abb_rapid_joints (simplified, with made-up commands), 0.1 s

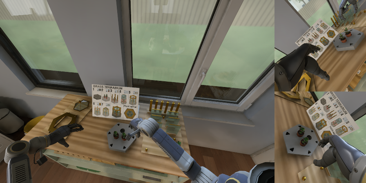R joints 36 21 -74 99 10 -69 17, 457 -26 156, 0 1 -100, 90 43 0, 57, tips 15 10 125, 24 82 125, 7 83 125, -10 40 66, -21 39 59. L joints 86 23 -51 83 72 -82 -75, 446 354 174, 26 -22 -94, -72 60 -34, 96, tips 15 12 123, 21 -106 124, 4 -106 125, -13 -107 122, -28 -104 102. Torso joints 732. Base. Camera 117 -7 802, 75 -7 -65, -9 -100 0
T_ROB_R: MoveAbsJ [36.2,20.8,-73.6,99.5,10.3,-68.8,17.3], v10, fine, tool0;
T_ROB_R: g_MoveTo 57.1;
T_ROB_R: Set_thumb [15.2,10.4,124.6];
T_ROB_R: Set_index [24.1,82.1,125.3];
T_ROB_R: Set_middle [6.5,82.8,125.3];
T_ROB_R: Set_ring [-10.2,40.2,66.1];
T_ROB_R: Set_little [-21.3,38.8,59.1];
T_ROB_L: MoveAbsJ [85.9,22.9,-51.0,83.4,72.4,-81.6,-74.9], v10, fine, tool0;
T_ROB_L: g_MoveTo 96.0;
T_ROB_L: Set_thumb [15.1,12.0,123.1];
T_ROB_L: Set_index [21.1,-105.7,124.2];
T_ROB_L: Set_middle [4.0,-106.2,125.3];
T_ROB_L: Set_ring [-12.5,-106.9,121.5];
T_ROB_L: Set_little [-28.1,-104.4,102.2];
Set_torso [731.8];
Set_base [0.0,0.0,0.0];

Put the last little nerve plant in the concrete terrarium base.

T_ROB_R: MoveAbsJ [54.9,10.8,-76.9,105.2,11.3,-70.5,-0.1], v800, fine, tool0;
T_ROB_R: g_MoveTo 57.3;
T_ROB_R: Set_thumb [15.3,10.8,124.5];
T_ROB_R: Set_index [24.1,82.3,125.3];
T_ROB_R: Set_middle [6.5,82.9,125.2];
T_ROB_R: Set_ring [-10.3,40.0,65.8];
T_ROB_R: Set_little [-20.8,38.8,59.3];
